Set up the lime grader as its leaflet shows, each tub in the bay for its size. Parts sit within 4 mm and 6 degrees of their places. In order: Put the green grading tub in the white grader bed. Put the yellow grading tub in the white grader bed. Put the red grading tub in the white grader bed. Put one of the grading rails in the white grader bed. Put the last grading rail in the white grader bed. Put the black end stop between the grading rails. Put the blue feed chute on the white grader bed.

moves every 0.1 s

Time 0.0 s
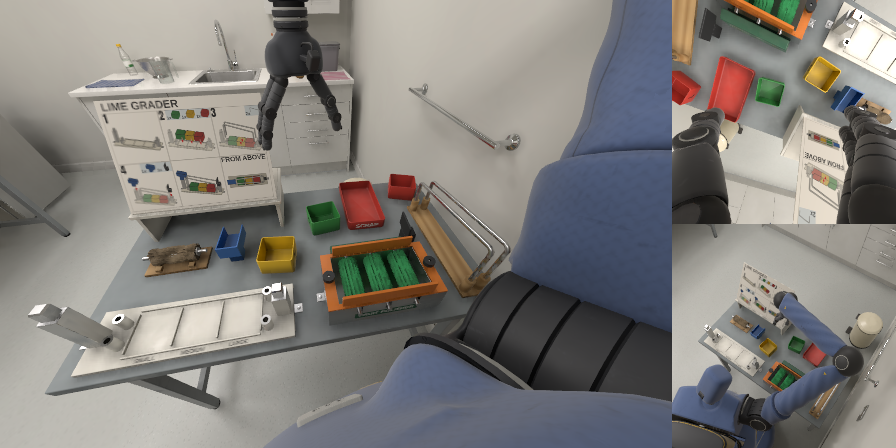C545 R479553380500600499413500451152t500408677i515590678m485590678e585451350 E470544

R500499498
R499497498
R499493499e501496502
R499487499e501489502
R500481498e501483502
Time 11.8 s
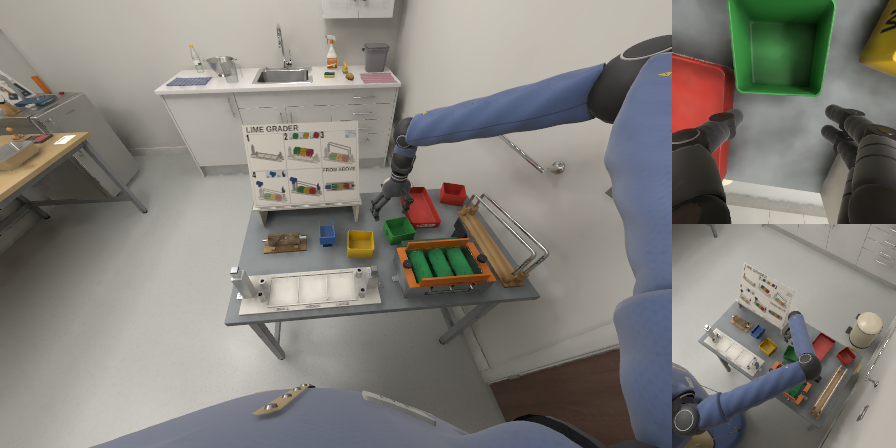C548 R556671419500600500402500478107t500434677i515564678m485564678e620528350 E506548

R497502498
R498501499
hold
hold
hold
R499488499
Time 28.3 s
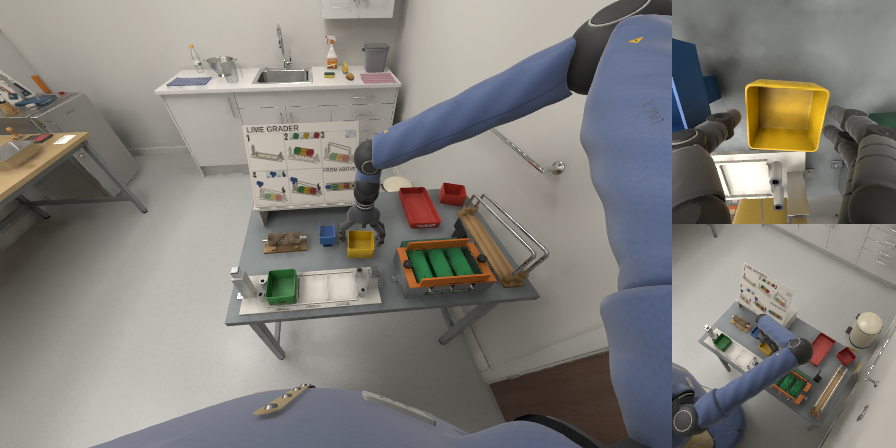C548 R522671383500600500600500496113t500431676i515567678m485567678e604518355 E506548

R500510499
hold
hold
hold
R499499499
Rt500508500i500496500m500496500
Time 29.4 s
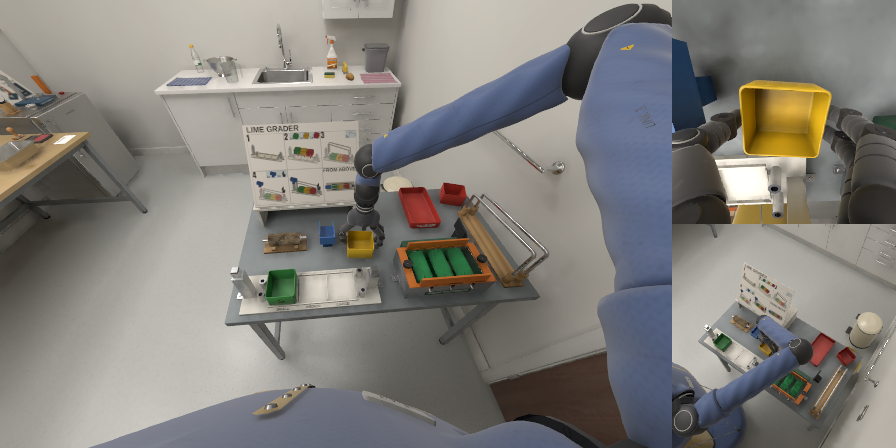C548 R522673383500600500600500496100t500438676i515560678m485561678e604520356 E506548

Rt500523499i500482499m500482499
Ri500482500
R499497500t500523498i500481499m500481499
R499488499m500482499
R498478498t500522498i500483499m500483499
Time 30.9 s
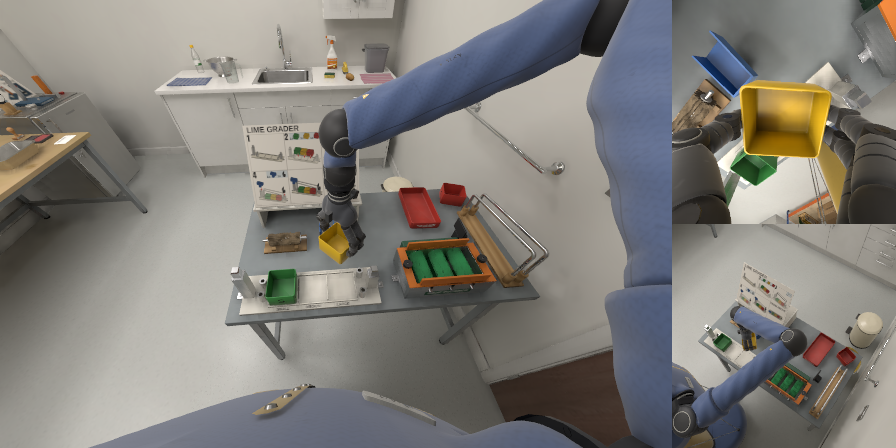C548 R499643360500600500570500428095t500441677i515558678m485558678e594505354 E506548

R462507462499534500500e466514514
R462509463500534500500e464517514
R465514464500532500500e464522514
R469520469500528500500e466525513
R479527480500519501500e477528511
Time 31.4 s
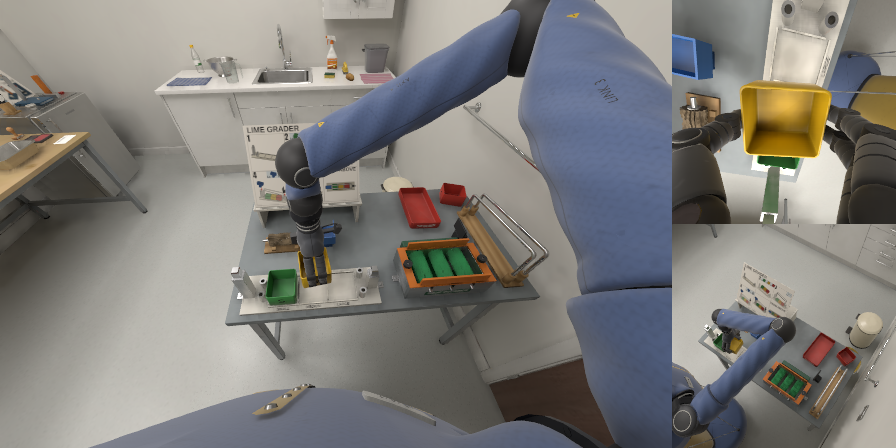C548 R480650341500600500516500401095t500441677i515558678m485558678e573514362 E506548

R490531490499509501500
R497529496
R499525498500500500500
R499518499
R499513499
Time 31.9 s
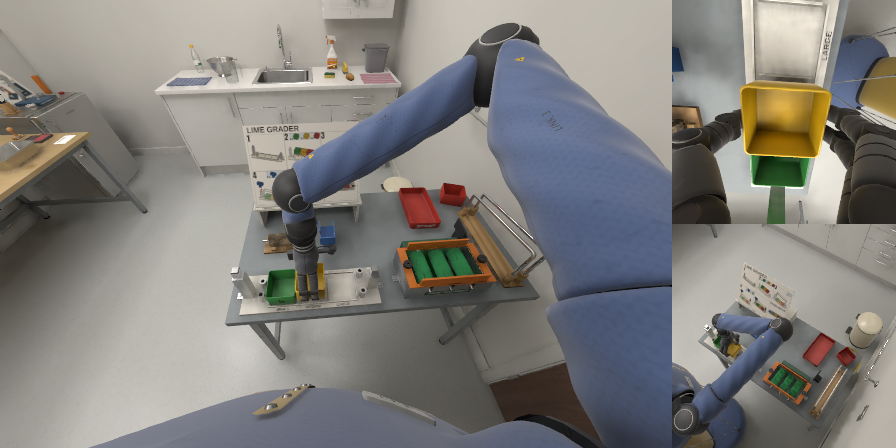C548 R478665338500600499508499400095t500441677i515558678m485558678e568527365 E506548

R499506499
hold
hold
hold
R499499500
hold
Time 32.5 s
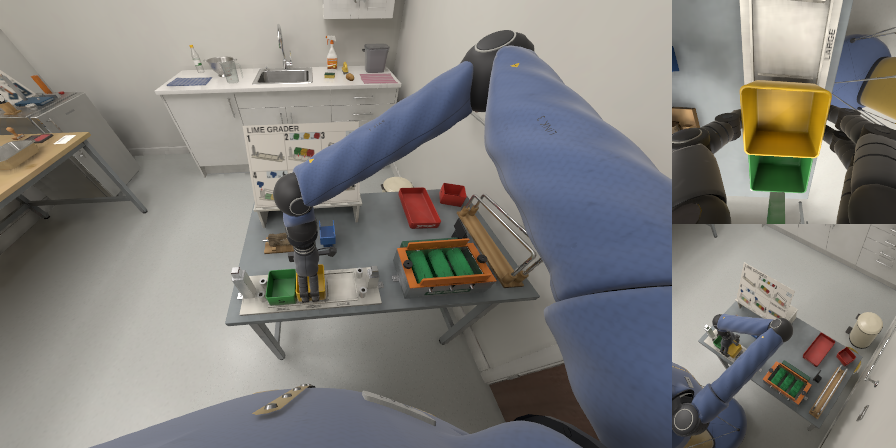C548 R478667339500600499509499400095t500441677i515558678m485558678e568529366 E506548

hold
hold
R501500499
R502502500501501500500
R501503500
R500504499
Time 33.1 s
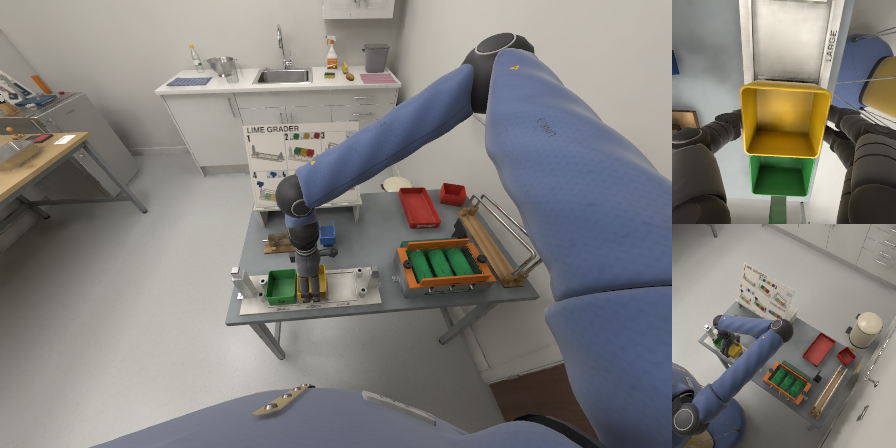C548 R479668339500600500508500400095t500441677i515558678m485558678e569529366 E506548

R499504499
R499505499
R499505499
R499504499
hold
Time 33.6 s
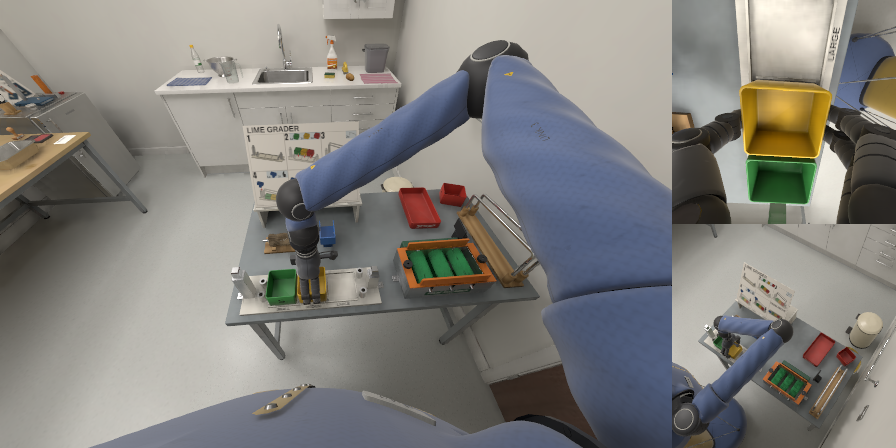C548 R479671339500600500508500400095t500441677i515558678m485558678e568532366 E506548

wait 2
Rt500508500i500493500m500494500
Rt500501500i500500501m500500501
R500499500t500499500i500502500m500502500
R500498500t500497500i500503500m500503500
R499498499t500496500i500503500m500503500
R499496499t500492500i500507500m500507500
R499489499t500493500e501490498
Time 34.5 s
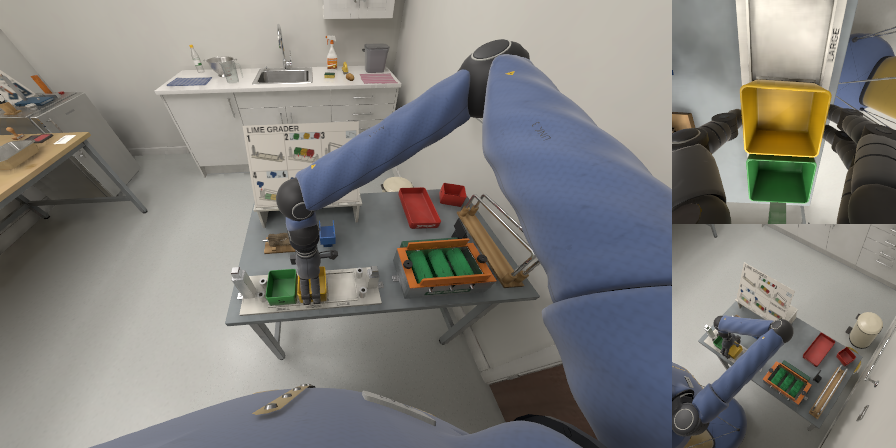C548 R479670339500600500508500400105t500436677i515563679m485563679e569531366 E506548

R500481500
R503473502500501500500
R509469506500503500500
R522473516500508499500
R534481526500513499500e545486490
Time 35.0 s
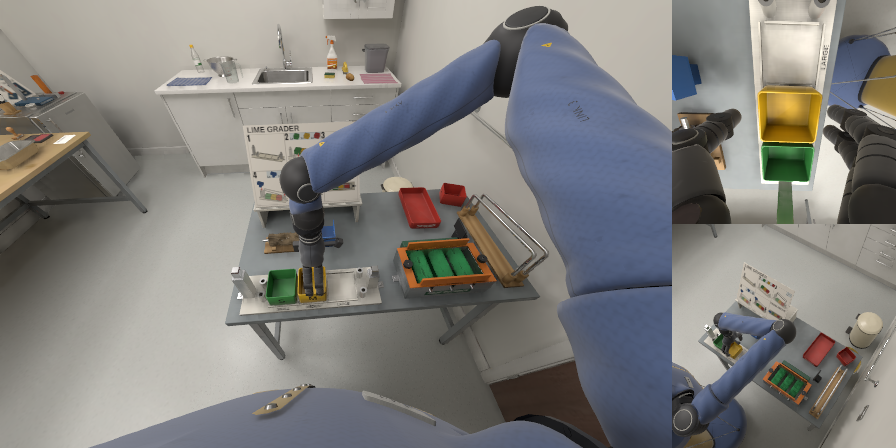C548 R484657343500600501502501400114t500431677i515567678m485567678e577521363 E506548

R540488531499515500500e551491488
R542492532500515500500e551495487
R542494533500515500500e548498486
R542495532500515500500
R541497531500515499500
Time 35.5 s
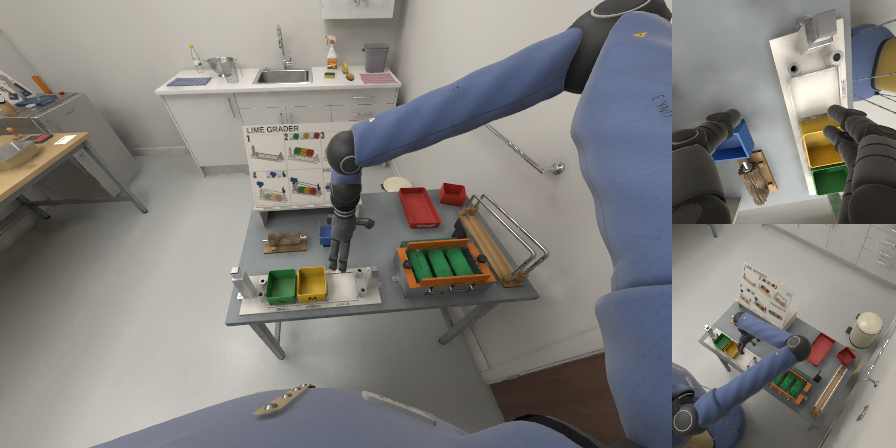C548 R507653360499600500474500404114t500431677i515567678m485567678e603518355 E506548

R542498532501515499500
R542498532501515499500e537502484
R543498532500515500500e535501483
R542498532500515500500
R542498532501515499500
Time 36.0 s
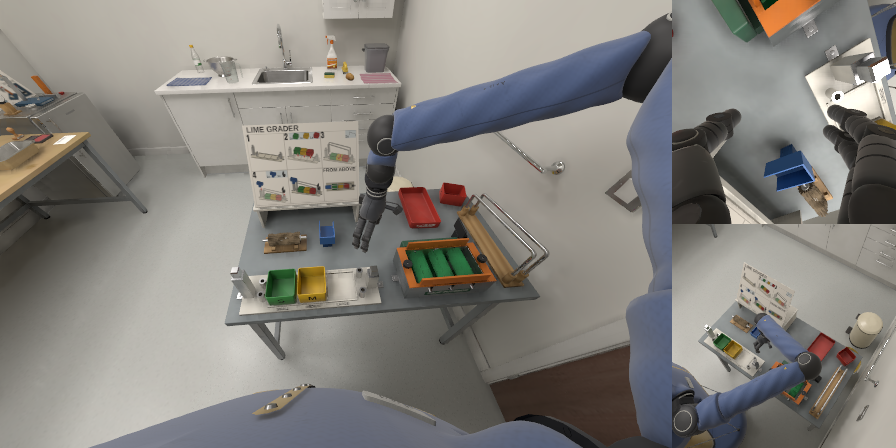C548 R530652378499600499448499415114t500431677i515567678m485567678e622519347 E506548

R542499532501515499500
R542498532501515499500
R542498532501515500500e521503487
R542498532501515500500
R542497532500515499500
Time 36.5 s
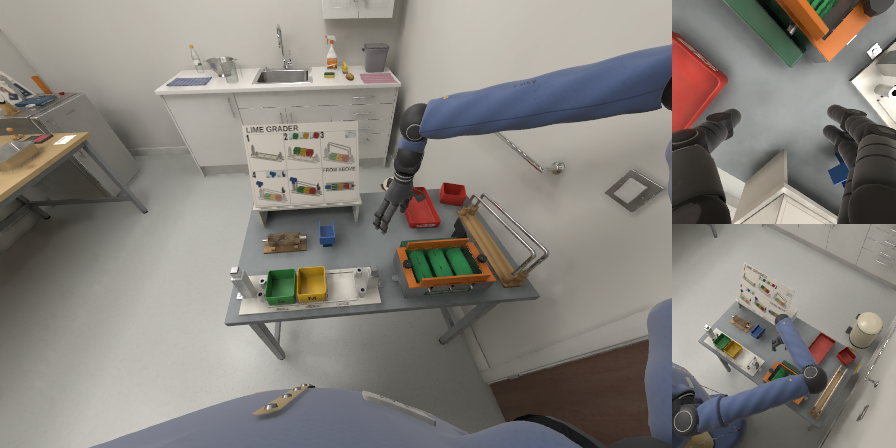C548 R553652396499600500426499433114t500431677i515567678m485567678e634520339 E506548

R542498533500515499500
R541498532501515500500
R542498532501515499500e510505494
R543498532501515499500e505503497
R541497532501515499500
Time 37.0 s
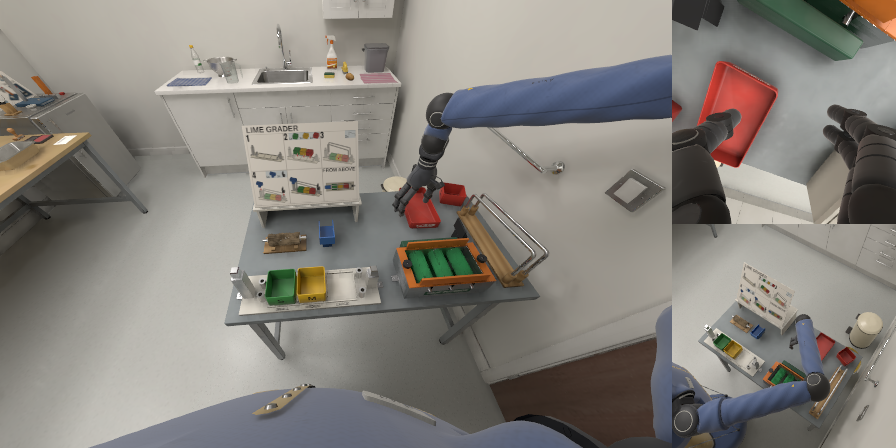C548 R577652414499600499410499456114t500431677i515567678m485567678e640523336 E506548

R542498532501515499500
R542498532501515499500
R543498532501515500500
R542497532501515500500
R542498532501515499500e490510510
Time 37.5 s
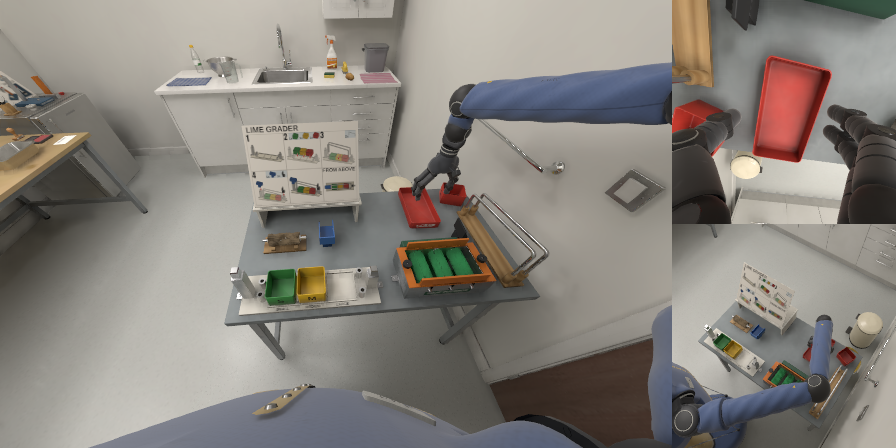C548 R601652432499600500401499484114t500431677i515567678m485567678e640528336 E506548

R541498532501515499500e485510514
R541497532501515499500e483512515
R540497530501514499500
R537498528501513499500
R533498526501512499500
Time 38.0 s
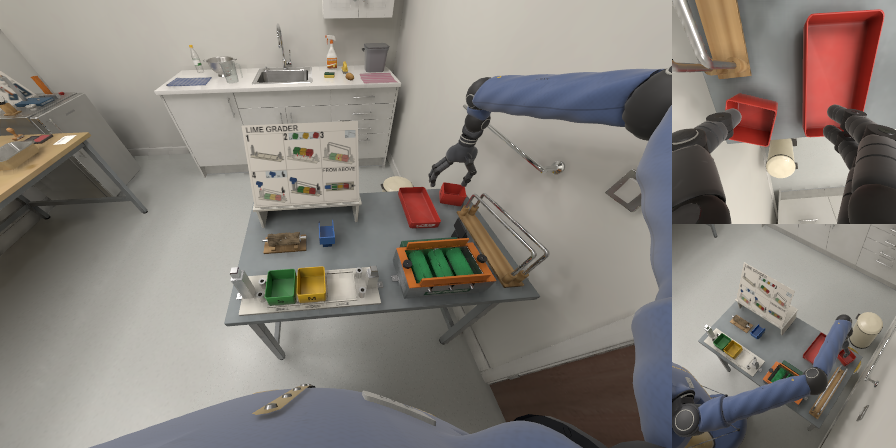C548 R623652449499600500401499511114t500431677i515567678m485567678e632533343 E506548

R528498522501511499500
R522498518501509498500
R516497514501506498500
R512498510500505499500
R507498505
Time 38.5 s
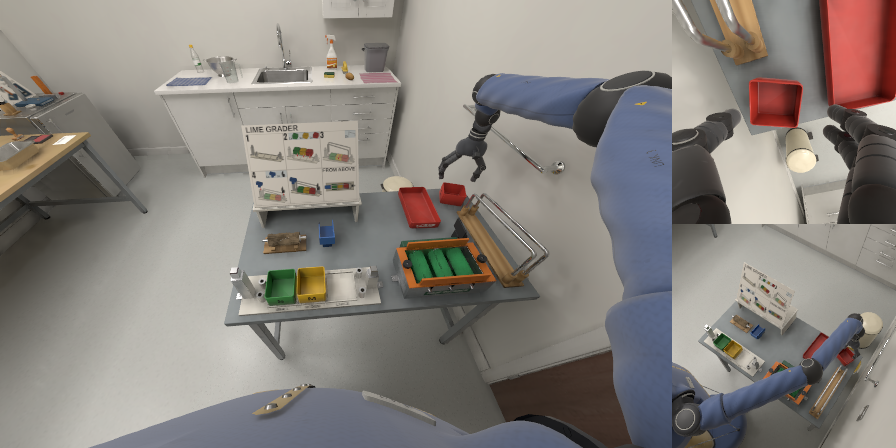C548 R636651459499600500403499526114t500431677i515567678m485567678e621540351 E506548

hold
R499498497501500499500
hold
hold
hold
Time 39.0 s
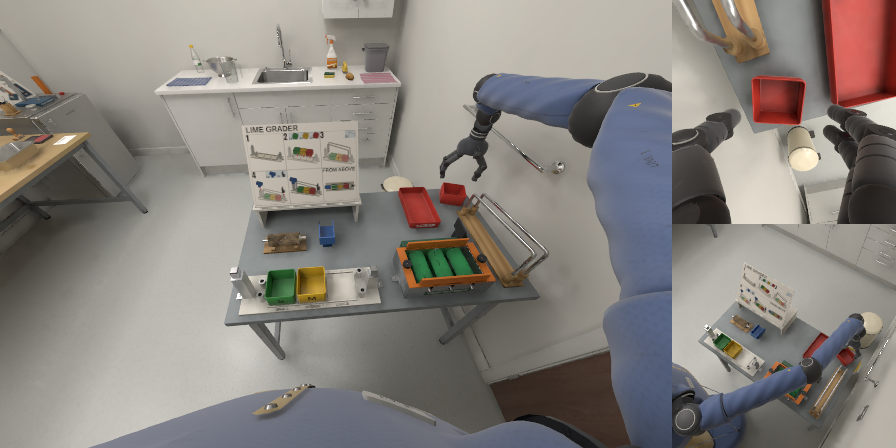C548 R636651459500600500404500527114t500431677i515567678m485567678e621540351 E506548

hold
hold
hold
hold
R499498497
hold
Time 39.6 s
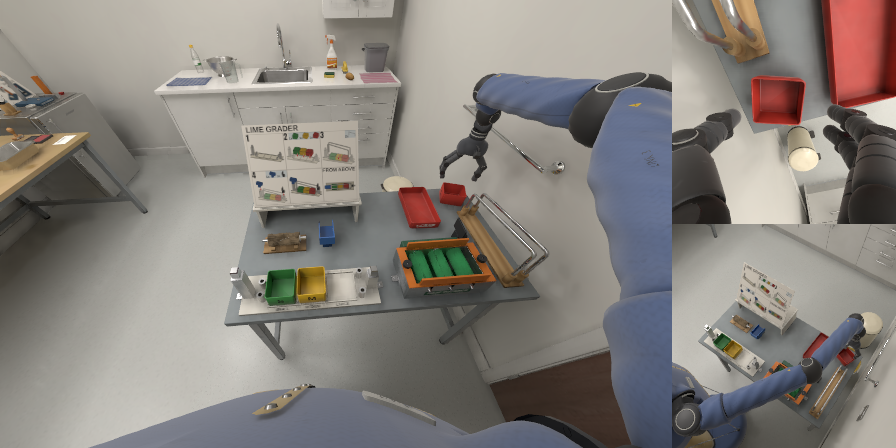C548 R636651459500600500404500527114t500431677i515567678m485567678e621540351 E506548

R499498497
hold
hold
hold
R503507497
R506516496
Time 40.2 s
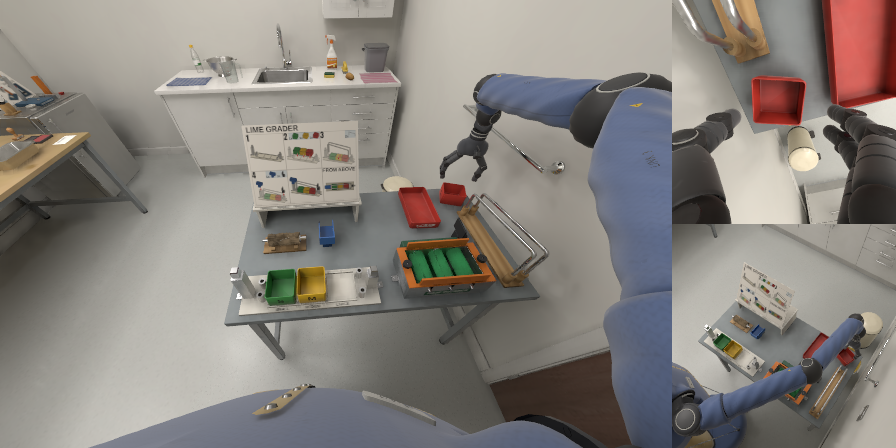C548 R637651459500600500404500527114t500431677i515567678m485567678e622540350 E506548

R505524496
R503527497500499500500
R501527497
R499524497
R498519498
